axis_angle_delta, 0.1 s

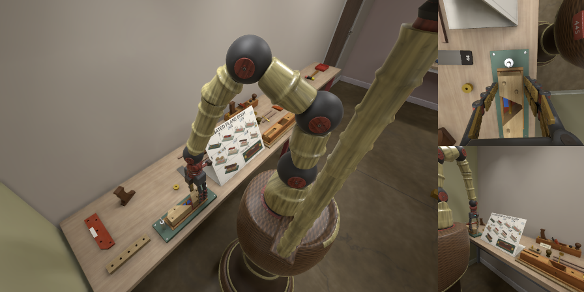R 403 95 77, 1 0 -100, -97 22 -1, 65. Base. Camera 50 516 914, 36 -63 -69, -86 -51 2

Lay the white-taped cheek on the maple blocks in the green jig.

position: 0.8 0.9 3.9; rotation: -0.03 0.02 1.00 1.5; gripper: 6.8
base: 0.0 0.0 0.0
